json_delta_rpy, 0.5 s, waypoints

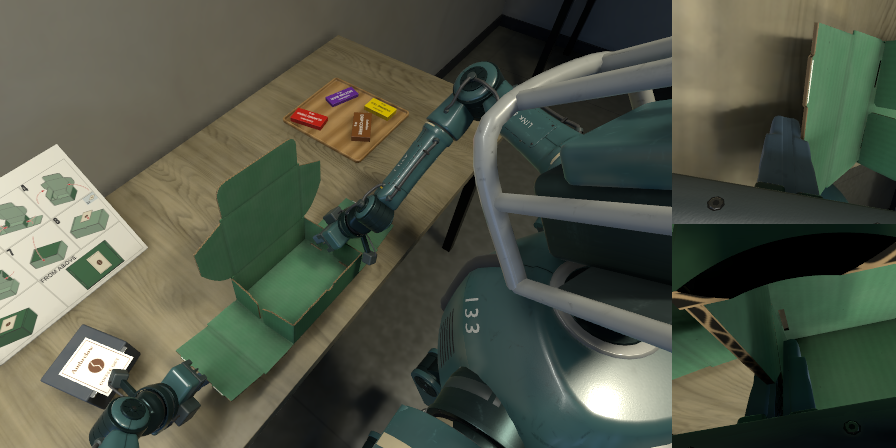R 504 -109 40, 60 16 -78, -6 99 16, 2. L 455 282 65, 15 -56 -81, -12 -83 55, 0. Base. Camera 116 281 863, 38 -44 -81, -78 -63 -2

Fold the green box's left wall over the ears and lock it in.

{"right": {"position": {"x": -2.1, "y": 1.2, "z": -10.0}, "rotation": {"roll": -1.8, "pitch": -0.3, "yaw": 0.0}, "grip": 0.00}, "left": {"position": {"x": 4.9, "y": -48.4, "z": 60.3}, "rotation": {"roll": 0.4, "pitch": -0.3, "yaw": -1.0}, "grip": 0.11}, "base": {"forward": -0.1, "left": 0.1, "turn_left": 0.0}}
